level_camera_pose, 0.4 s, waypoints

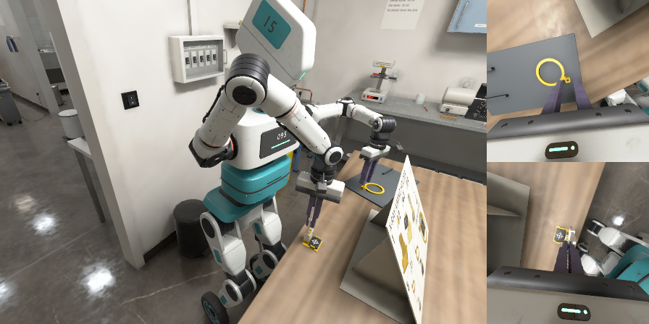R 236 554 577, 0 100 0, -89 0 45, 4. L 550 583 869, 0 100 0, -85 0 -52, 28. Base. Camera 640, 1 50 86, 100 -3 0
R559639394500600500411500545004 L638646467500600500415500448028 B500500500

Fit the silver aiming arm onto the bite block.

R559641394500600500419500558000 L637646467
